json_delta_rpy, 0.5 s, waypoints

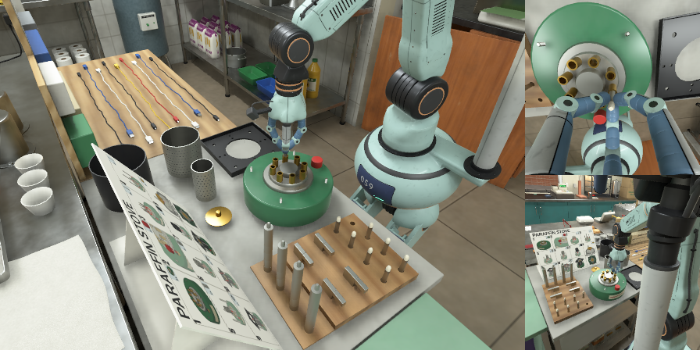R 352 -69 138, 0 0 -100, -62 -79 0, 5, tips 0 -12 144, 8 5 144, -9 5 144. Base. Camera 789 478 627, -43 -64 -64, -83 56 0

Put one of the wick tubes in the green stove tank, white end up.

{"arm": {"position": {"x": -0.3, "y": 3.7, "z": 26.6}, "grip": 0.09, "thumb": {"thumb_x": 0.0, "thumb_y": -3.6, "thumb_z": 1.1}, "index": {"index_x": 3.8, "index_y": 2.2, "index_z": 1.2}, "middle": {"middle_x": -3.8, "middle_y": 2.2, "middle_z": 1.2}}, "base": {"forward": 0.1, "left": 0.1, "turn_left": 0.0}}
